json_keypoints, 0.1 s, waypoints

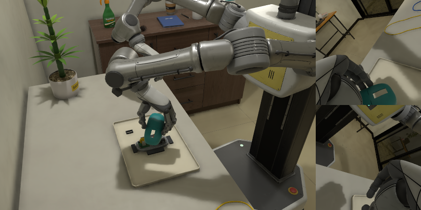R 534 -171 121, 25 28 -93, -70 72 2, 5, tips 17 35 122, 18 67 124, 7 46 80, -11 44 71. L 649 72 103, 9 -5 -99, 77 -63 11, 50, tips 13 -17 134, 25 -82 135, 7 -84 135, -11 -84 131. Camera 949 689 683, -37 -72 -58, -88 47 -2
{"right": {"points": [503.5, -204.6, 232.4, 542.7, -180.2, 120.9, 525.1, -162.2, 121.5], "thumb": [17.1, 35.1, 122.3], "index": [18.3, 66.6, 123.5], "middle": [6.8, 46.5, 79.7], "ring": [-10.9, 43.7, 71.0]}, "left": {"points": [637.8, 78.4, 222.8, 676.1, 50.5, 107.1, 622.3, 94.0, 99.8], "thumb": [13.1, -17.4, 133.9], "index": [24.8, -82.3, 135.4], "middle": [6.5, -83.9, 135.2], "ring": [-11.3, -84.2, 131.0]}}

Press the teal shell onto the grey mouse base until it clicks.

{"right": {"points": [503.4, -204.6, 232.4, 542.7, -180.3, 121.0, 524.9, -162.0, 121.6], "thumb": [17.0, 35.2, 122.3], "index": [18.3, 66.2, 123.4], "middle": [6.9, 46.7, 79.7], "ring": [-10.9, 43.7, 70.8]}, "left": {"points": [629.6, 61.7, 209.1, 661.5, 30.6, 94.3, 640.0, 81.3, 88.0], "thumb": [13.2, -39.4, 129.9], "index": [23.9, -70.3, 133.5], "middle": [6.4, -76.0, 133.4], "ring": [-11.3, -81.1, 130.5]}}
